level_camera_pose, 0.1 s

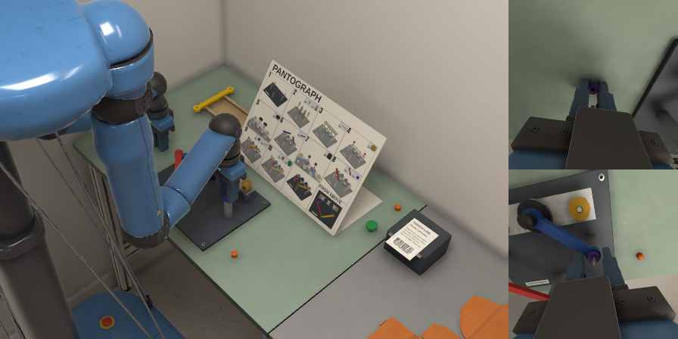R -63 1267 1153, 0 100 0, 67 0 -74, 30. L -270 1351 1423, 0 100 0, 68 0 -74, 17. Base. Camera 2146, 0 72 70, 100 0 0
R484817538500600500567500426030 L433838606500600500568500426017 B500500500

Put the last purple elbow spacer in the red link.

R484813538 L433834604500600500568500426000
